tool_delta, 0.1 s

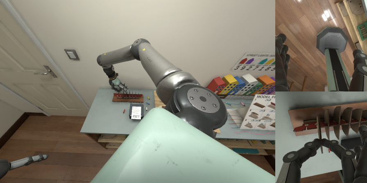R -170 620 555, 16 99 -1, 99 -16 -5, 0, tips 0 -8 144, 23 78 145, 0 6 146, -23 77 145. L -432 463 -14, 0 100 0, 63 0 78, 126, tips 0 76 145, 23 -74 147, 0 -74 147, -23 -74 147. Base. Head -51 49. Camera 766, 0 75 66, 100 0 0

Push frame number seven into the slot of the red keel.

R499499509501500499500t500520488i500501500m500468479r500501500 L500500500 B500500500 E501500
